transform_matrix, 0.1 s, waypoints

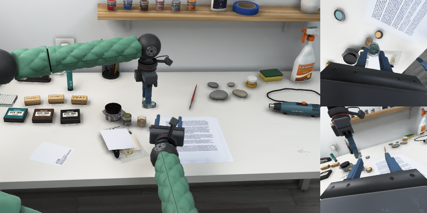R 968 -89 889, 83 56 0, 56 -83 0, 64. L 1026 63 890, 0 0 -100, -59 -81 0, 32. Camera -75 -838 1754, 67 51 -54, 63 -78 5
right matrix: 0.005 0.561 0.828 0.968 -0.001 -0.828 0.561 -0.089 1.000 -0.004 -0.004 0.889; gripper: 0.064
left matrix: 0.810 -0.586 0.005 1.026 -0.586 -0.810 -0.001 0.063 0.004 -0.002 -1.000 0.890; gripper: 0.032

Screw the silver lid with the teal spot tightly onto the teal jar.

right matrix: 0.003 0.564 0.826 0.968 0.007 -0.826 0.564 -0.087 1.000 0.004 -0.007 0.889
left matrix: 0.725 -0.689 0.002 1.018 -0.689 -0.725 0.000 -0.005 0.002 -0.002 -1.000 0.908; gripper: 0.024
